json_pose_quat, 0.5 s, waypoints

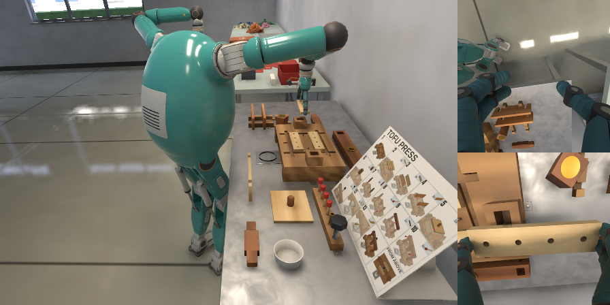R 427 -272 901, 1 2 -100, 76 66 2, 126, tips 0 -84 140, 12 86 139, -12 86 139. L 310 333 1067, 0 0 -100, 86 51 0, 60, tips 0 39 146, 12 -38 147, -12 -38 147. Base. Camera -712 -964 1418, 58 63 -51, 71 -70 -5
{"right": {"position": [0.427, -0.272, 0.901], "rotation": [0.000, 0.415, 0.910, 0.010], "gripper": 0.126, "thumb": [0.000, -0.084, 0.140], "index": [0.012, 0.086, 0.139], "middle": [-0.012, 0.086, 0.139]}, "left": {"position": [0.310, 0.333, 1.067], "rotation": [0.000, -0.494, -0.869, 0.002], "gripper": 0.060, "thumb": [0.000, 0.039, 0.146], "index": [0.012, -0.038, 0.147], "middle": [-0.012, -0.038, 0.147]}, "base": [0.000, 0.000, 0.000]}

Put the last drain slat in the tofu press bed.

{"right": {"position": [0.336, -0.347, 0.894], "rotation": [0.001, 0.406, 0.914, 0.008], "thumb": [0.000, -0.063, 0.148], "index": [0.012, 0.070, 0.146], "middle": [-0.012, 0.069, 0.146]}, "left": {"position": [0.310, 0.332, 1.067], "rotation": [0.000, -0.494, -0.869, 0.001], "gripper": 0.061}}
